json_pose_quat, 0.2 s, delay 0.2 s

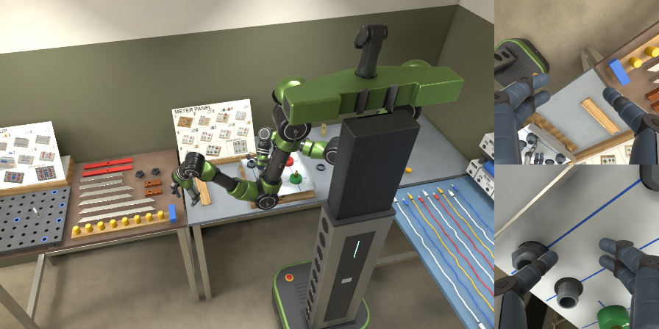R 370 251 87, 0 0 -100, 86 -51 0, 49, tips 0 -31 145, 12 35 147, -12 35 147. L 152 635 261, 0 0 -100, 67 74 0, 64, tips 0 41 145, 12 -40 146, -12 -40 146. Base. Camera -931 596 1423, 72 -15 -68, -22 -98 -2
{"right": {"position": [0.370, 0.251, 0.087], "rotation": [0.002, 0.868, 0.496, 0.001], "gripper": 0.049, "thumb": [0.000, -0.031, 0.145], "index": [0.012, 0.035, 0.147], "middle": [-0.012, 0.035, 0.147]}, "left": {"position": [0.152, 0.635, 0.261], "rotation": [0.002, -0.360, -0.933, 0.001], "gripper": 0.064, "thumb": [0.000, 0.041, 0.145], "index": [0.012, -0.040, 0.146], "middle": [-0.012, -0.040, 0.146]}, "base": [0.000, 0.000, 0.000]}

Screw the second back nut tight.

{"right": {"position": [0.314, 0.274, 0.102], "rotation": [0.002, 0.752, 0.659, 0.001], "gripper": 0.057, "thumb": [0.000, -0.039, 0.146]}, "left": {"position": [0.151, 0.635, 0.261], "rotation": [0.001, -0.360, -0.933, 0.001], "index": [0.012, -0.040, 0.147]}}
